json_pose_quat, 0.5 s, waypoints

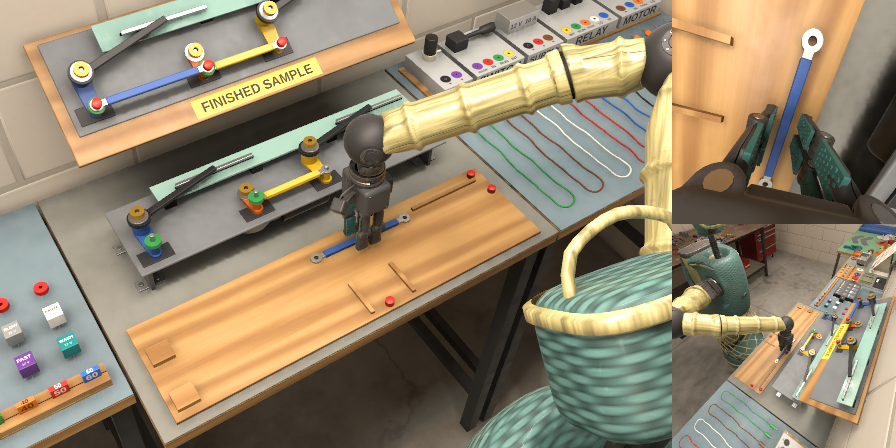R 684 -230 31, 0 -1 -100, 99 -11 0, 30. Camera -17 416 1120, 51 -42 -75, -61 -79 3
{"arm": {"position": [0.684, -0.230, 0.031], "rotation": [0.003, 0.745, 0.667, -0.001], "gripper": 0.030}}

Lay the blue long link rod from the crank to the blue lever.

{"arm": {"position": [0.684, -0.229, 0.026], "rotation": [0.004, 0.745, 0.667, 0.004], "gripper": 0.000}}
